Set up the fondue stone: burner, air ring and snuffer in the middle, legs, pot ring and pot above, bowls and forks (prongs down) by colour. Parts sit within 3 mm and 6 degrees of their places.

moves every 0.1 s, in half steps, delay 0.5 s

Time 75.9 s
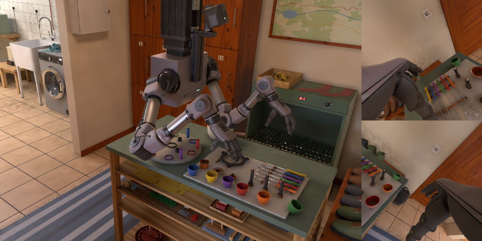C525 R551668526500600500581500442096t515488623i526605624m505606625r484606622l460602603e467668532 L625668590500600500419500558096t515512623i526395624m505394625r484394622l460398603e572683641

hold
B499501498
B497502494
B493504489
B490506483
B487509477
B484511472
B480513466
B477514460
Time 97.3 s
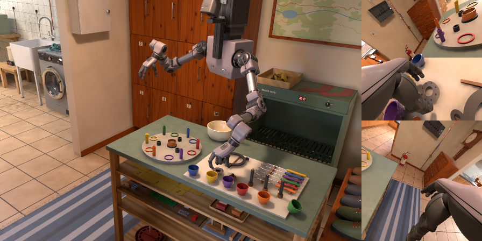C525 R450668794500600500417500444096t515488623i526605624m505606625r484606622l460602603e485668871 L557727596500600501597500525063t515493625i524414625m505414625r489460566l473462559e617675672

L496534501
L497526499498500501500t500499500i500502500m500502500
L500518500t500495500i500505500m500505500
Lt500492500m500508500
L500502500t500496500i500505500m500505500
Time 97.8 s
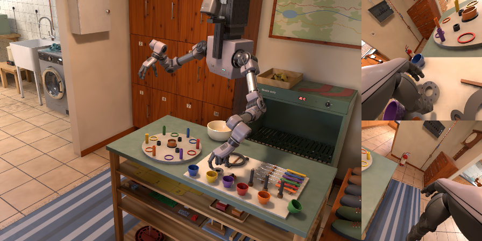C525 R450668794500600500417500444096t515488623i526605624m505606625r484606622l460602603e485668871 L557730596500600500597500525063t515493625i524414625m505414625r489460566l473462559e615676673

Lt500501500i500505500m500501500
Li500500499
Lt501493500i500502500m500503500r500500499l500500499
Lt501485499i500504500m500507499r500500497l500500497
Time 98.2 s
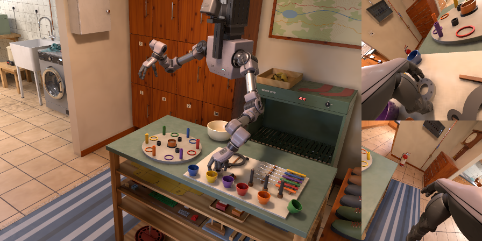C525 R450668794500600500417500444096t515488623i526605624m505606625r484606622l460602603e485668871 L557735596500600500597500525057t515490625i524418625m505417625r489460566l473462559e613676673

Lt502481497i499508499m500509498
L498496501t501483498r500500497l500500498
L497478502t501483498i499510499m500511498r500500497l500500498
L491460508t501483497r500500497l500500498
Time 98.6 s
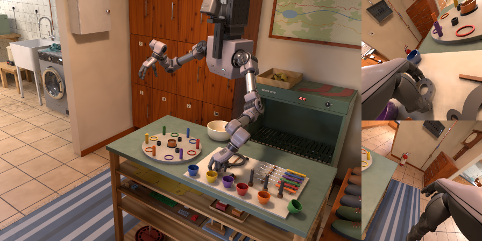C525 R450668794500600500417500444096t515488623i526605624m505606625r484606622l460602603e485668871 L557735596500600500597500525054t515489625i524420625m505420625r489460566l473462559e613677673

L474450529t501482497r500500497l500500498
L451448553501500502500r500500497l500499498
L435450569504500502500
L427452574504500502500r500499498l500499498
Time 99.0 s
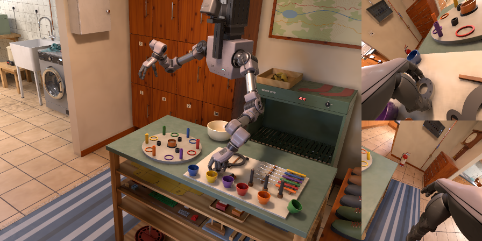C525 R450668794500600500417500444096t515488623i526605624m505606625r484606622l460602603e485668871 L556733597500600500597500525051t515487625i523421625m505420625r489460562l473462556e614676673

L423458579502500503500
L423468584502500503500
L420480586502500503500r500499499l500499499
L415490586502500503500
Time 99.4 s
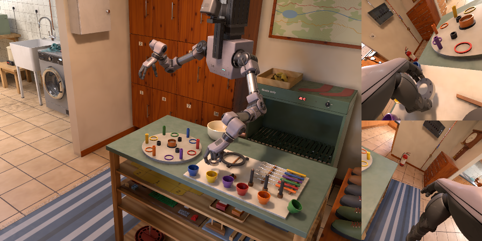C525 R450668794500600500417500444096t515488623i526605624m505606625r484606622l460602603e485668871 L547722607499600500597501525051t514487624i523421625m505421625r489460559l473462553e618680676

L415498586504500502500
L418502587504500502500r500499499l500499499
L418508587502502503500
L420510586502502503500
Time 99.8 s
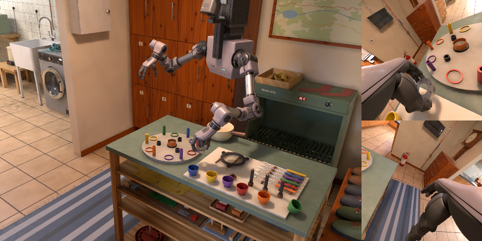C525 R450668794500600500417500444096t515488623i526605624m505606625r484606622l460602603e485668870 L530715625497600501597503525051t514487624i523421625m505421625r488459557l472461552e610688684

L422510582
L428514576501500502500
L450524554501500502500
L470530531
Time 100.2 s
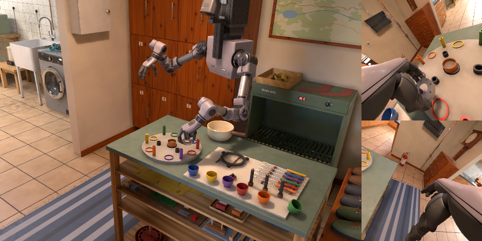C525 R450668794500600500417500444096t515488623i526605624m505606625r484606622l460602603e485668870 L512715644495600504597504525051t514487624i523421625m505421625r488458556l472460551e593696698

L487522513
L496512505
hold
hold
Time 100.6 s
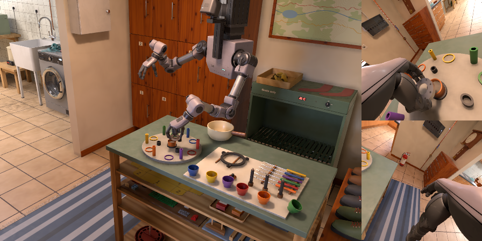C525 R450668794500600500417500444096t515488623i526605624m505606625r484606622l460602603e485668870 L497719660493600505597505525051t514487624i523421625m505421625r488458556l472459551e579698714

hold
hold
L502504499501500502500
L502508499499500503500
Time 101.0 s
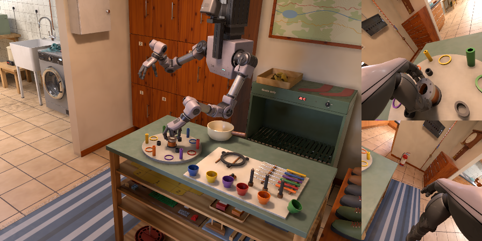C525 R450668794500600500417500444096t515488623i526605624m505606625r484606622l460602603e485668871 L495722661493600505597505525051t514487624i523421625m505421625r488458556l472459551e578698716

L502510499499500503500
L498508501
L497506502
L496506505
L495506503497500495500
L497504502493500490500
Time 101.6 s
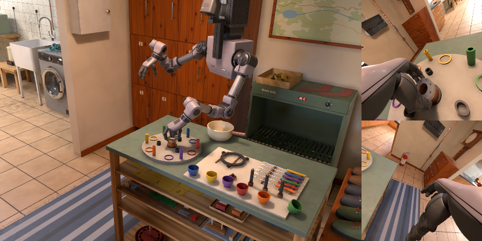C525 R450668794500600500417500444096t515488623i526605624m505606625r484606622l460602603e485668871 L495723661492600505597507525051t514487624i523421625m505421625r488458556l472459551e579699716

L498504501493500490500
L500508500495500492500
L500508500
L500502500
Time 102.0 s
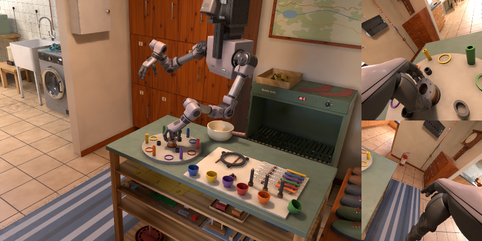C525 R450668794500600500417500444096t515488623i526605624m505606625r484606622l460602603e485668871 L495725662492600505597507525051t514487624i523421625m505421625r488458556l472459551e578699717

hold
hold
L500500500500498500500t502485498i500507499m500508498
Lt501494500i500503500m500503500
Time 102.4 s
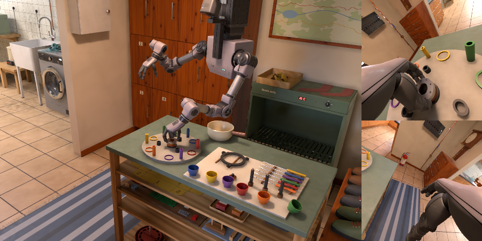C525 R450668794500600500417500444096t515488623i526605624m505606625r484606622l460602603e485668871 L494726662499600500597501525051t514487624i523421625m505421625r488458556l472459551e575698719

Lt500501500i500499500m500499500
hold
Li500499500m500499500
Lt500501500i500499500m500499500
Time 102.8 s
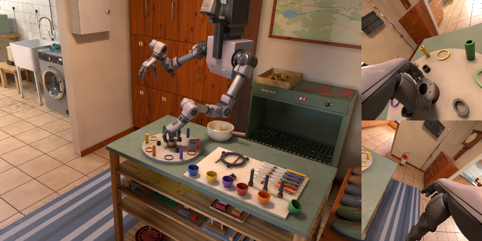C525 R450668794500600500417500444096t515488623i526605624m505606625r484606622l460602603e485668871 L495726662499600500597501525051t514487624i523421625m505421625r488458556l472459551e575698719

Lt500502500i500497500m500497500
Lt500505500i500495500m500495500r500501502l500501502
Lt500503500m500496500r500501505l500501504
L500496500t500501500i500498500r500502506l500501504
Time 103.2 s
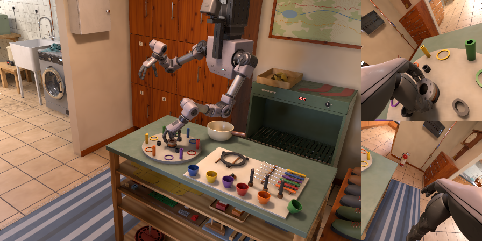C525 R450668794500600500417500444096t515488623i526605624m505606625r484606622l460602603e485668871 L495726662499600500597501525056t515490624i524419625m505419626r488458556l472459551e575698719

L500478500r500502506l500501505
L506458494t501498500i500502500m500502500r500501506l501502506
L527456473t500495500i500505500m500506500r500500504
L553468446t500492500i499508500m500509500l500501502
L576478426500498500500t500489500i499510500m500510500
L586484415500496500500t500489500i499510500m500511500
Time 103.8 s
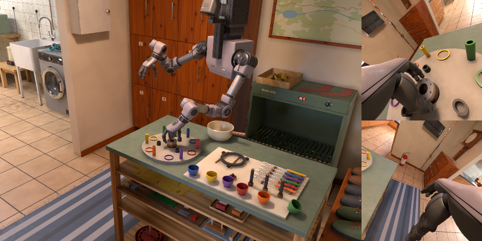C525 R450668794500600500417500444096t515488623i526605624m505606625r484606622l460602603e485668871 L495725662499600500597501525063t515493624i524415625m505414626r489460561l472461555e575698719

L591490412t500490500i499511500m500511500
L591492412500498500500t500491500i499506500m500506500
L592492411500496500500t500497500i500505500m500504500
L593496408t500496500
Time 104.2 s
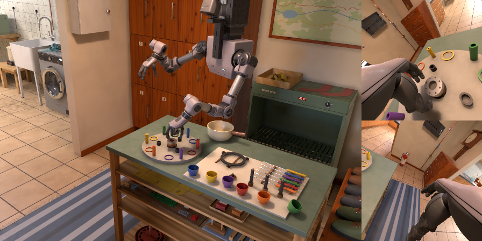C525 R450668794500600500417500444096t515488623i526605624m505606625r484606622l460602603e485668871 L503717654498600500597502526050t515486624i523421626m505422626r489460566l473463560e584698708

L591498409500496500500t500496499i500504499m500504499r500500499
L593502408t500499500i500501500m500501500r500500499
L591506412499498498500t500499500r500500501
L592510411499496498500t500501500i500499500m500499500r500500501
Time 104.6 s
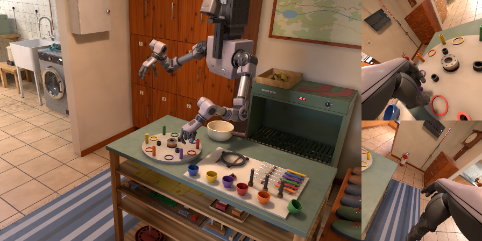C525 R450668794500600500417500444096t515488623i526605624m505606625r484606622l460602603e485667871 L522715635499600500596501528026t515474625i522433626m505433626r489460566l473463560e605692690

L591514409500496500500
L591518412500496500500
L584518416
L580522421499498498500
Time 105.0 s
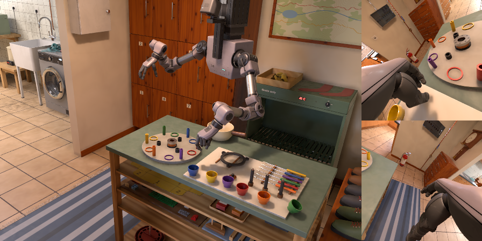C525 R450668794500600500417500444096t515488623i526605624m505606625r484606622l460602603e485667871 L543715615499600500595501530021t515472624i522435625m505436625r489460565l473463560e622680678

L560526439499498498500
L536530464
L515524486
L503512498
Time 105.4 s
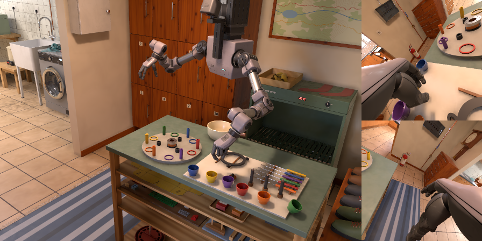C525 R450668794500600500417500444096t515488623i526605624m505606625r484606622l460602603e485668871 L563718596500600500595500532022t515472624i522435625m505435625r489460566l473463560e627671671

L500504500
hold
hold
hold
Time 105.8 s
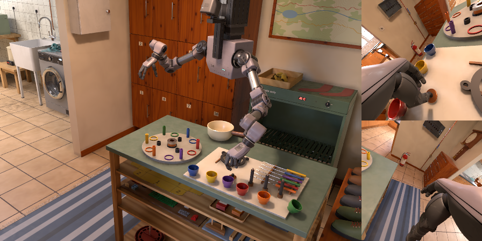C525 R450668794500600500417500444096t515488623i526605624m505606625r484606622l460602603e485668871 L574724584500600500594500533022t515472624i522435625m505435625r489460566l473463560e620667667

L500516500
L497532499t500499500i500501500m500502500
L497534499t500495500i500504500m500505500
L497530499m500505500
L500518500t500496500i500504500m500505500
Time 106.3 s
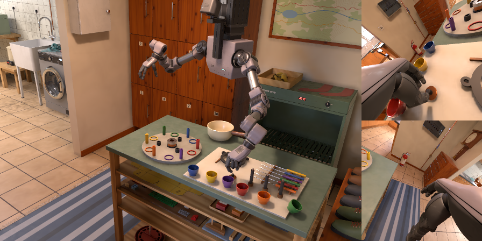C525 R450668794500600500417500444096t515488623i526605624m505606625r484606622l460602603e485668871 L574724584500600500594500533022t515472624i522435625m505435625r489460566l473463560e620667667

L500508500t500496500i500504500m500505500
Lt500496500i500504500m500505500
Lt500496500i500505500m500505500
Lt500499500i500501500m500501500
